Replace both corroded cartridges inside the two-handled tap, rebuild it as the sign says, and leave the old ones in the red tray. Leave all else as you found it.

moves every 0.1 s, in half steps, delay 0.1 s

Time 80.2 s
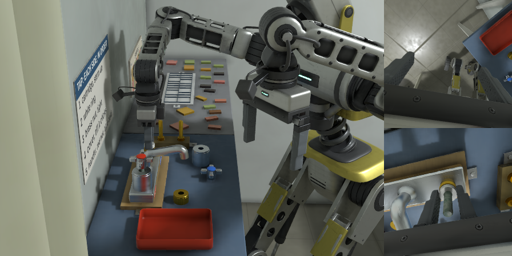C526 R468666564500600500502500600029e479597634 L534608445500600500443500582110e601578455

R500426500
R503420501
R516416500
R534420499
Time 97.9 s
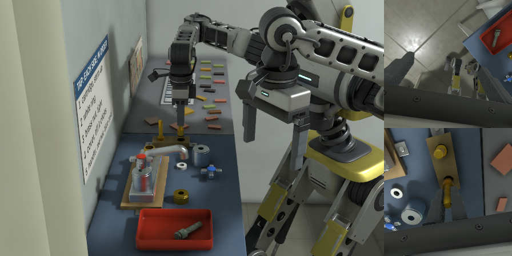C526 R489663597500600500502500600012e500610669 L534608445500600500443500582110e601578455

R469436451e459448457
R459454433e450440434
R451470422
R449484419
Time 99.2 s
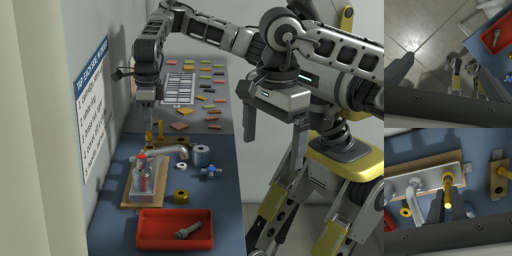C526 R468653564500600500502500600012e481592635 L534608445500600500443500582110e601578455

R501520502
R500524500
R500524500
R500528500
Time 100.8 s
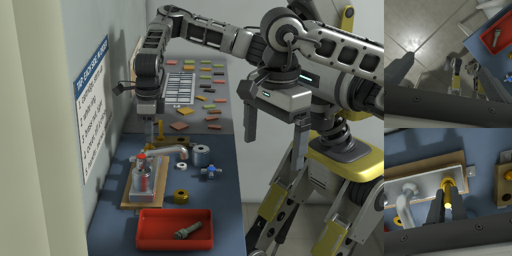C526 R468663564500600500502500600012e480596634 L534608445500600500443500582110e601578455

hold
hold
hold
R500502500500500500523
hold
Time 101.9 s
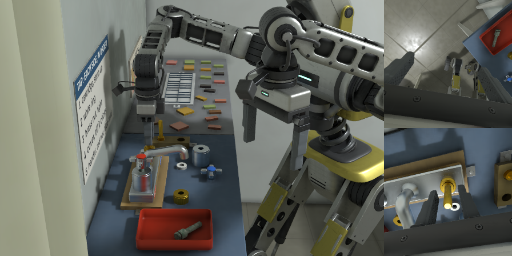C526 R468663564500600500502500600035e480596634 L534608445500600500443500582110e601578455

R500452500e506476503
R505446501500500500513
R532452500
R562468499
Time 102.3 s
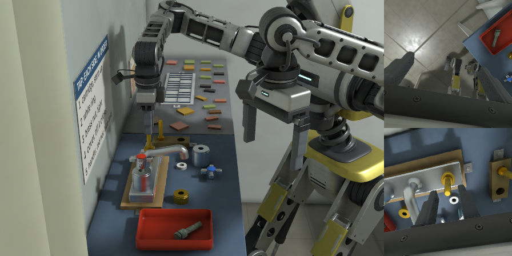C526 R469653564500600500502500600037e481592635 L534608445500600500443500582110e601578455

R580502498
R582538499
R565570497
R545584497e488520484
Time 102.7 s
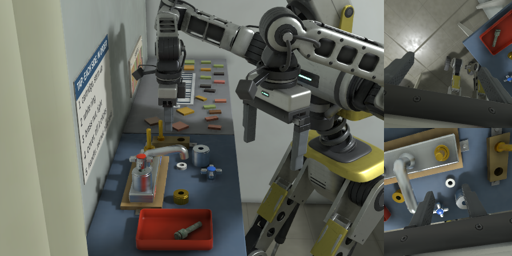C526 R484653564499600500502500600048e481591636 L534608445500600500443500582110e601578455

R525580499e490520483
R510562501e492520491
R503534501
R500510500
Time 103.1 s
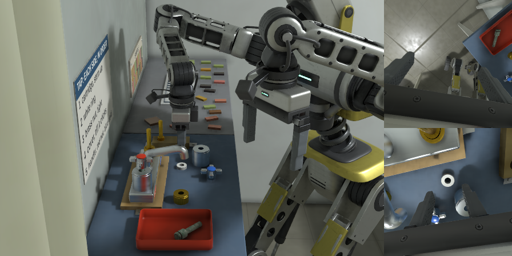C526 R491669564500600500502500600048e479596632 L534608445500600500443500582110e601578455

hold
hold
R500528500
R500554500
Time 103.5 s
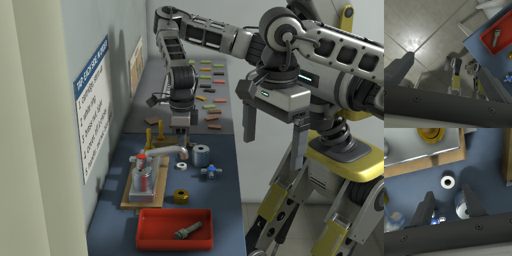C526 R491671564500600500502500600048e479596632 L534608445500600500443500582110e601578455

R500560500
R500548500
R500526500
R500508500
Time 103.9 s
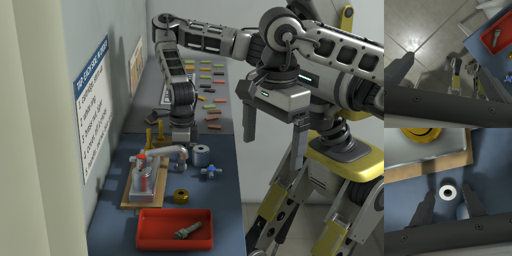C526 R491683564500600500502500600048e477602630 L534608445500600500443500582110e601578455

hold
R500500500
R500500500500500500475
hold
hold
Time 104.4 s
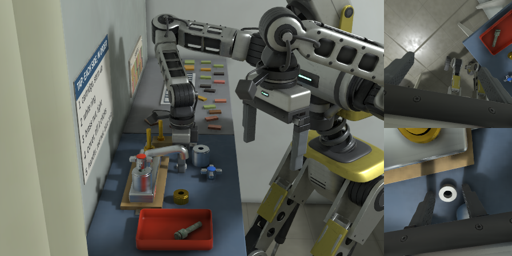C526 R491683564500600500502500600046e477602629 L534608445500600500443500582110e601578455

hold
hold
R500500500500500500492
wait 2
R500486500
R498468501
R497440499e508470514
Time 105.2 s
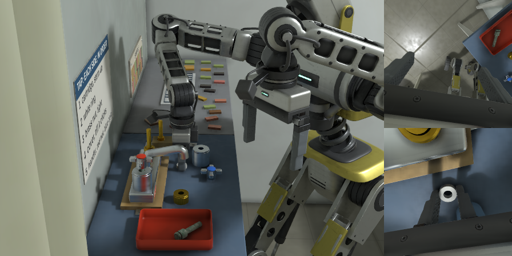C526 R491682564500600500502500600029e477602630 L534608445500600500443500582110e601578455

R495418499e511460519
R488406500e513462523
R480404502e514466520
R466408501e513470515
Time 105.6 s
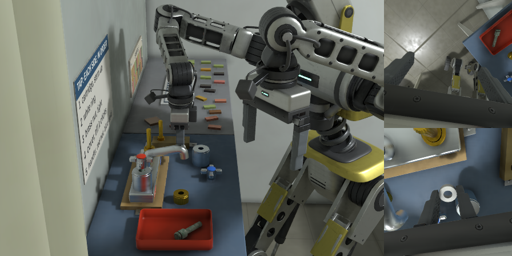C526 R489666564500600500502500600029e480595633 L534608445500600500443500582110e601578455

R452416500e510476510
R432436502e506486506
R419462503e502494499
R432496502
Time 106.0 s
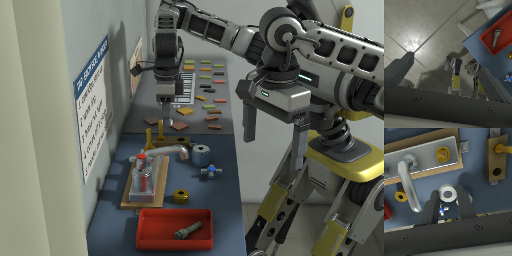C526 R479647564500600500502500600029e482589636 L534607445500600500443500582110e601578455

R456522500
R479522500
hold
hold
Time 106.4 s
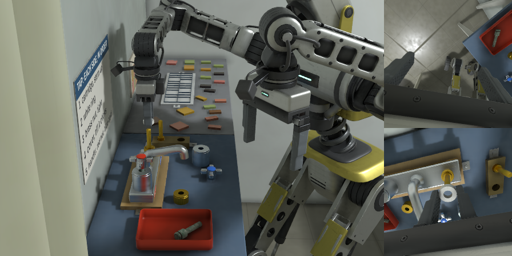C526 R468649565500600500502500600029e481591635 L534608445500600500443500582110e601578455

R500500500
R500502500
R500510500
R500520500
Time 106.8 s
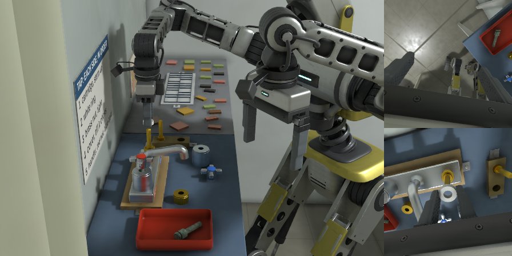C526 R468649564500600500502500600029e481591635 L534608445500600500443500582110e601578455

R500524500
R500528500
R500544500
R500560500
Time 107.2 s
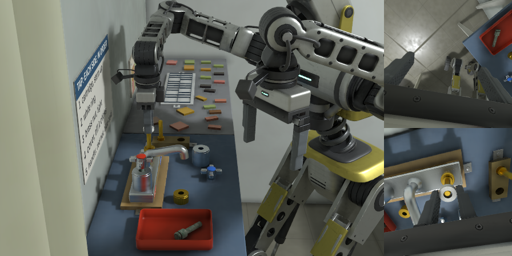C526 R468655564500600500502500600029e481593635 L534608445500600500443500582110e601578455

R500560500
R502546499
R502524499
hold
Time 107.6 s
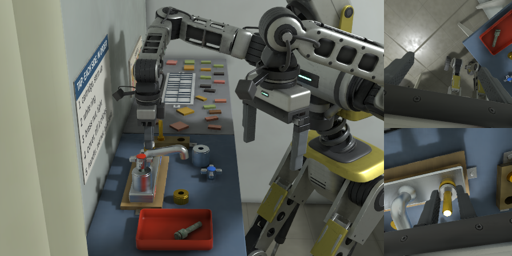C526 R468667564500600500502500600029e479597634 L534608445500600500443500582110e601578455

hold
R500502500500500500519
hold
hold
hold
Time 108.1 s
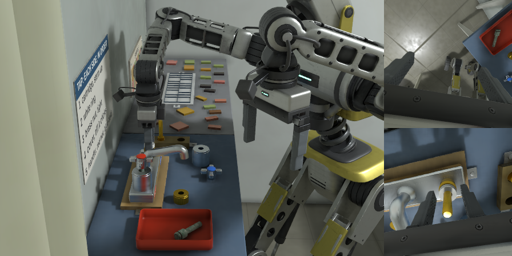C526 R468667564500600500502500600048e479598634 L534608445500600500443500582110e601578455

hold
hold
R500478500e503486501
R500454500e505478501
R500440500e507476505
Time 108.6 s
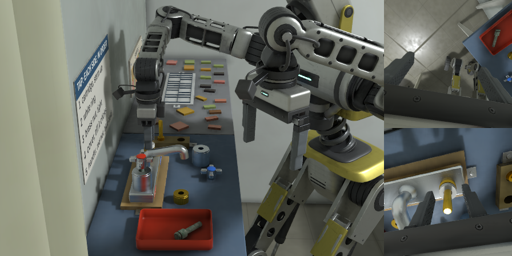C526 R468664564500600500502500600048e479597634 L534607445500600500443500582110e601578455

R501434497
R512430477
R527434450500500500511
R539460424
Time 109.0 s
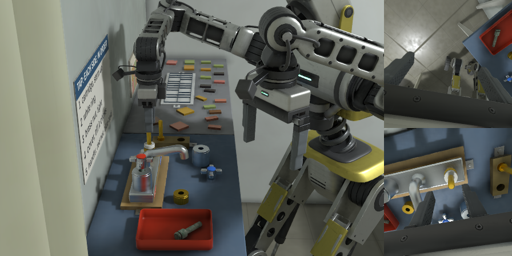C526 R470649561500600500502500600048e481591633 L534608445500600500443500582110e601578455

R549488409e493472412
R555502403e497478403
R555508403e501488402
R551528408e504502403
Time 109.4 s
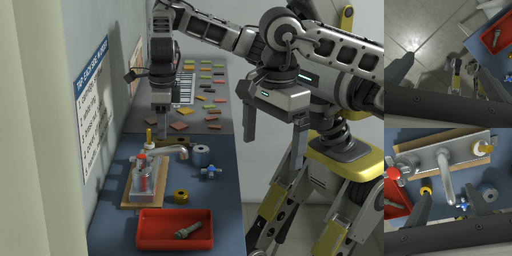C526 R481646541500600500502500600059e479585615 L534608445500600500443500582110e601578455

R545548414e505514409
R535572433e503528425
R527588454e501538442
R514586476e498540464
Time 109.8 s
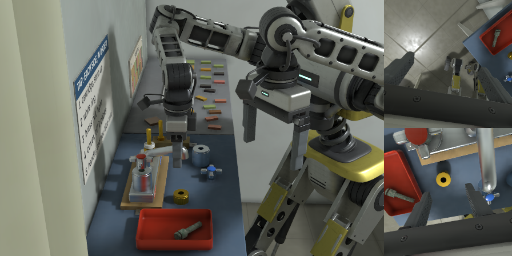C526 R490658524500600501502499600059e480588595 L534608445500600500443500582110e601578455

R505570488e496534481
R501540497e498520492
hold
hold
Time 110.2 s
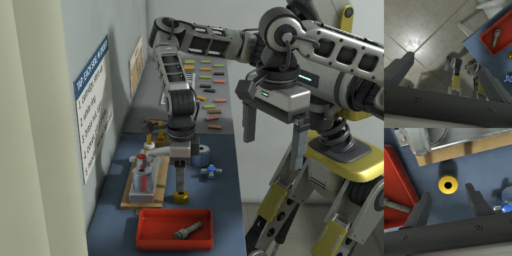C526 R492671522500600500502500600059e480595590 L534608445500600500443500582110e601578455

hold
hold
hold
R500526500
R500554500
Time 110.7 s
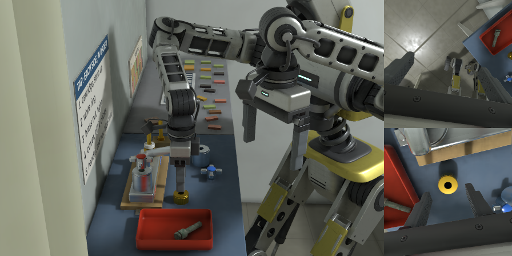C526 R491671522500600500502500600059e480595590 L534608445500600500443500582110e601578455

R500558500
R500546500
R500526500
hold
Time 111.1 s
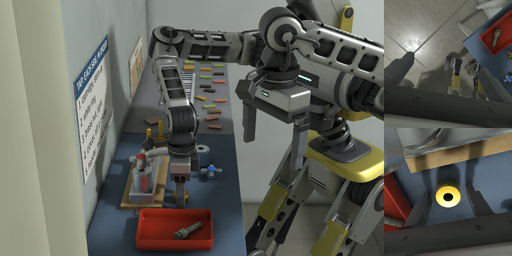C526 R492683522500600500502500600059e479601588 L534608445500600500443500582110e601578455

hold
hold
R500500500500500500460
R500500500500500500460
R500500500500500500460
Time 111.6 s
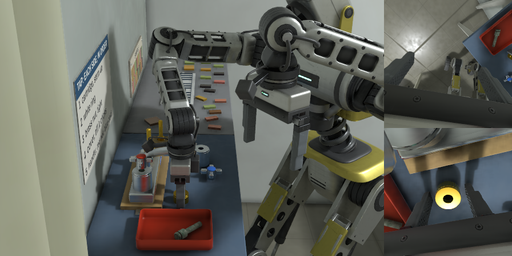C526 R491683522500600500502500600041e479601588 L534608445500600500443500582110e601578455

R500500500500500500490
R500500500500500500490
R500500500500500500490
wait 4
R500486500
R500468500500496500500
R498438504500482500500
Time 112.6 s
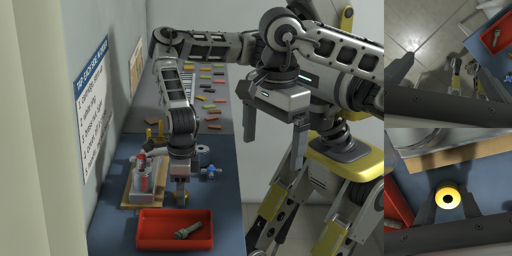C526 R491682522500600500502500600038e479601588 L534608445500600500443500582110e601578455

R495412507500466500500
R491400517502458499500e502452531
R485400527502458499500e501454541
R478408543500458500500e498464557
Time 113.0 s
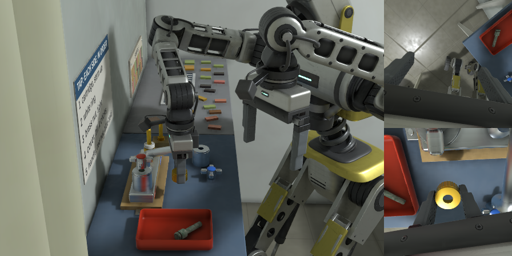C526 R490665524500600500480500598038e480593593 L534608445500600500443500582110e601578455

R470418556500458500500e499470565
R461432569502456499500
R455448579502456499500
R452466588502458499500
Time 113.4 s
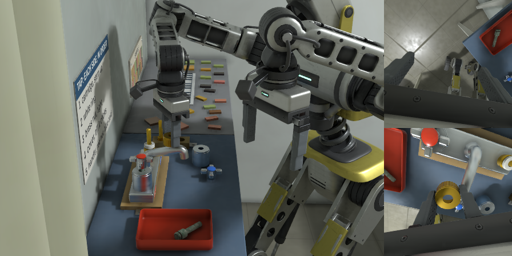C526 R484646536500600500450500586038e479586608 L534608445500600500443500582110e601578455

R449478592500458500500
R449496592501458502500e508516586
R452512585503456501500
R465532559502456499500
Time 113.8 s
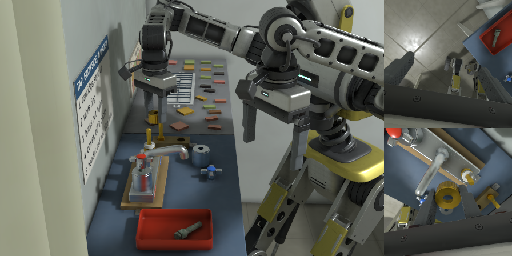C526 R473641556500600499425500566038e480589627 L534608445500600500443500582110e601578455

R481546532500460500500
R494532513501476502500
hold
R500500500500498500500
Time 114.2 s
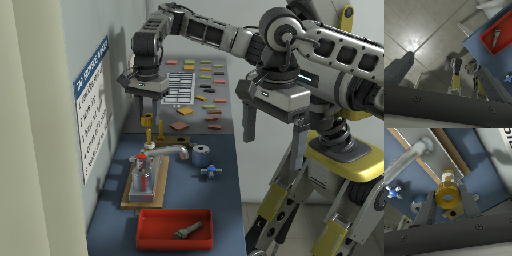C526 R468649564500600500410500543038e480595635 L534608445500600500443500582110e601578455

hold
hold
R500526500
R500550500
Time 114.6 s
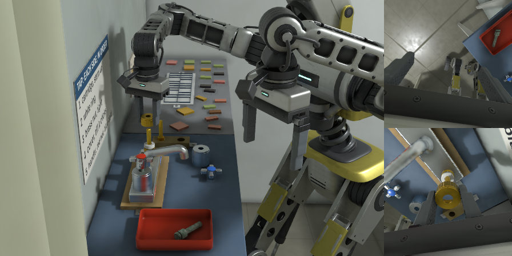C526 R468649565500600500409500542038e480595635 L534608445500600500443500582110e601578455

R500550500
R500536500
R500538500
R500544500e497510495
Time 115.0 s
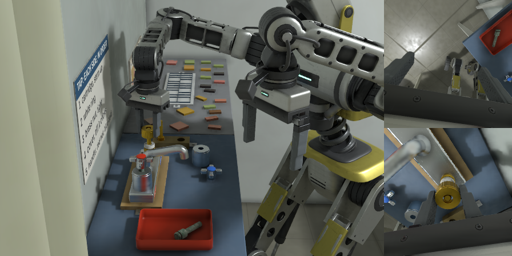C526 R468659565500600500409500542038e479598635 L534608445500600500443500582110e601578455

R500542500
R502530499
R502516499
R500506500
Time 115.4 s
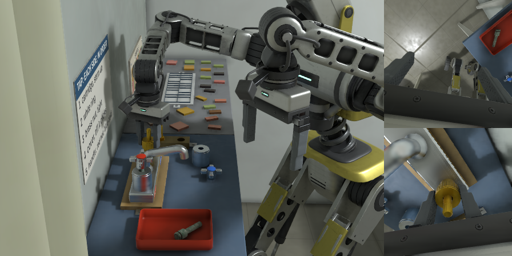C526 R468667564500600500409500542039e479601635 L534608445500600500443500582110e601578455

hold
hold
R500506500500546500500
R500506500500592500500
R500506500500606500500e500498500
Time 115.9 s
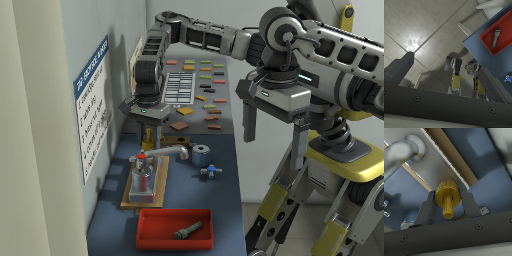C526 R468667564500600500416500554038e479601635 L534608445500600500443500582110e601578455

R500506500500608500500
R500506500500610500500e501494502
R500506500500610500500
R500506500500608500500
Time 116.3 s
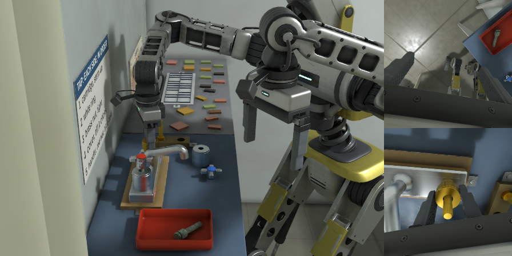C526 R468667564500600500481500598038e479600634 L534608445500600500443500582110e601578455

R500506500498608501500
R498506501498610501500e501494497
R498506501500610500500
R498506501500610500500
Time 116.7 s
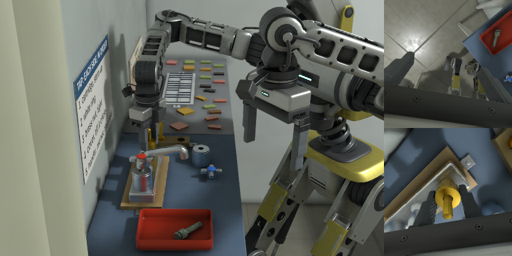C526 R468667564500600500559500581038e479599634 L534608445500600500443500582110e601578455

R498506501498610501500
R501506502500608500500e501494497
R501506502500608500500
R501506502501610502500
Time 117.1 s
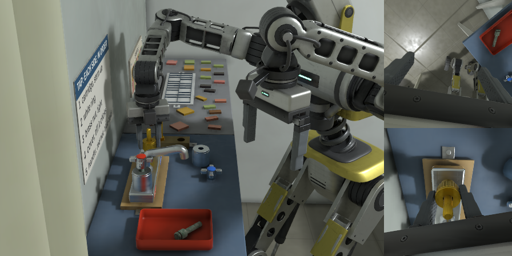C526 R468667564500600500599500513038e479598634 L534608445500600500443500582110e601578455

R501506502501610502500
R501506502501608502500e501492497
R501506502501608502500
R501506502501610502500
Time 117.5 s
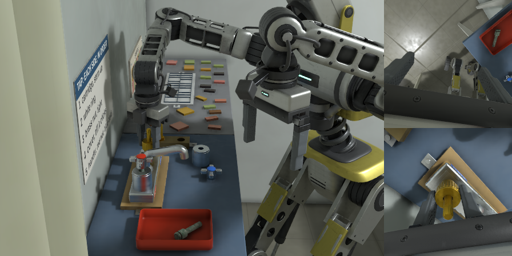C526 R468668564500600500577500436038e479597634 L534608445500600500443500582110e601578455

R501506502501610502500
R501506502501608502500e501494497
R501506502500608500500
R501506502500610500500
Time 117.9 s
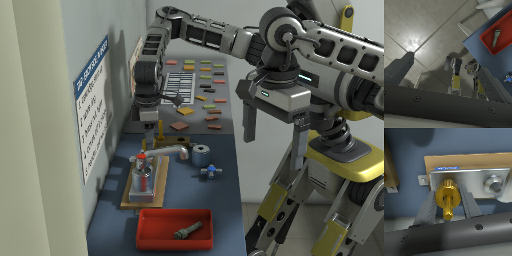C526 R468668564500600500507500400038e479597634 L534608445500600500443500582110e601578455

R501506502500610500500e501492497
R501506502500610500500
R500506500500608500500
R500506500500608500500
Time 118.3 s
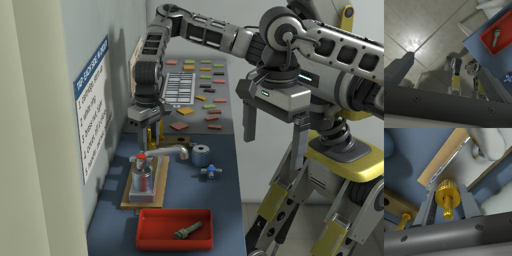C526 R468668564500600500431500427038e480595633 L534607445500600500443500582110e601578455

R500506500500602500500
R500506500500564500500e501494497
R500506500500524500500
hold
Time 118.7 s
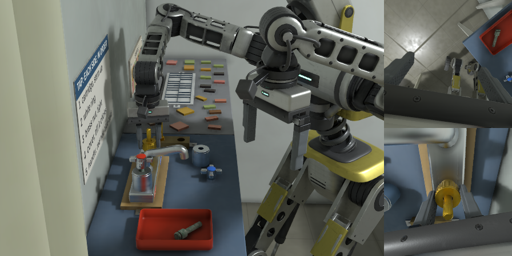C526 R468668564500600500401500486038e480594633 L534608445500600500443500582110e601578455

hold
R500506500500500500511
hold
hold
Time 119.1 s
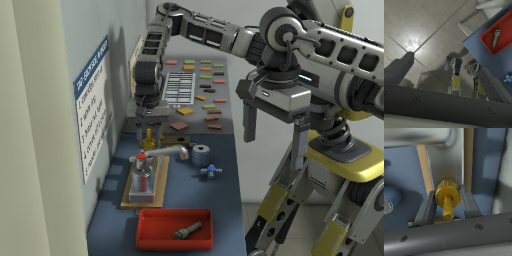C526 R468668565500600500401500488049e480594633 L534608445500600500443500582110e601578455

hold
hold
hold
R500498500500454500500
R500498500500408500500
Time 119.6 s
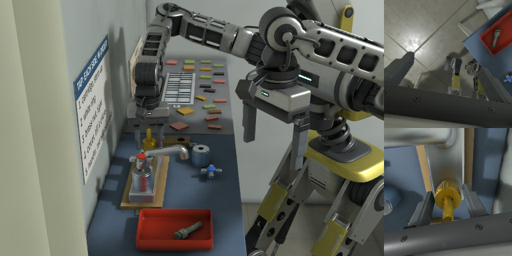C526 R468669564500600500401500488049e480594633 L534608445500600500443500582110e601578455

R500500500500392500500
R500500500500390500500e500502500
R500500500500390500500
R500500500500390500500
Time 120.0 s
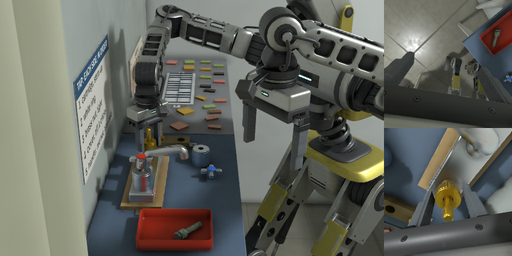C526 R468668564500600500436500423049e479596633 L534608445500600500443500582110e601578455

R500500500500390500500
R500500500500390500500e499502498
R500500500501392502500
R500500500501392502500
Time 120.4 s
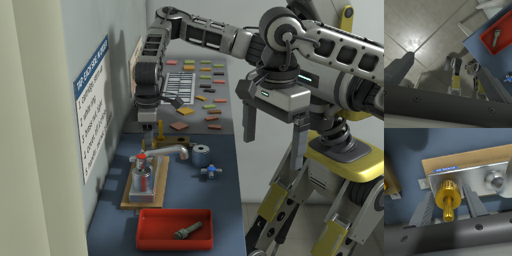C526 R468668564500600500514500401049e479597634 L534607445500600500443500582110e601578455

R500500500500390500500
R500500500502390499500e499502498
R500500500502390499500
R500498500500390500500
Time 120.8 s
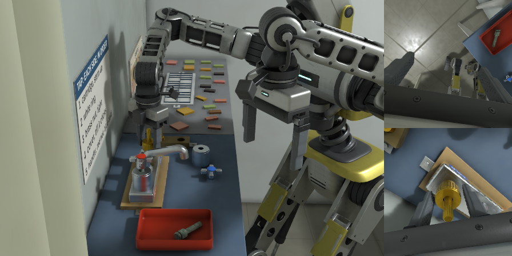C526 R468668565500600500583500444049e479598634 L534608445500600500443500582110e601578455

R500500500500390500500
R500500500500390500500e500502500
R500500500500390500500
R500498500500390500500
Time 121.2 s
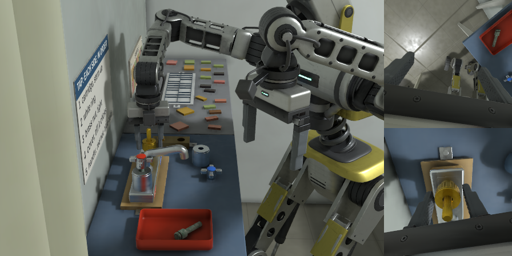C526 R468668564500600500597500524049e479599634 L534608445500600500443500582110e601578455

R500500500502392499500e500500500
R500500500502392499500
R499500498500390500500
R500500500500390500500
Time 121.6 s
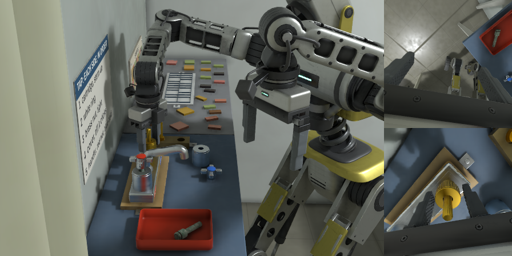C526 R468668564500600500548500588049e479600634 L534608445500600500443500582110e601578455

R500500500500390500500e500500500
R500500500502390499500
R500498500502390499500
R500500500500390500500
